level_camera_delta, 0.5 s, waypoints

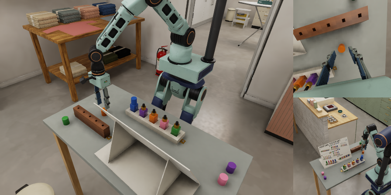R -222 622 813, 1 100 0, -77 1 64, 53. Base. Camera 701, 1 58 81, 100 -2 0

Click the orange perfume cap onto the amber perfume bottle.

R501540498500500500500
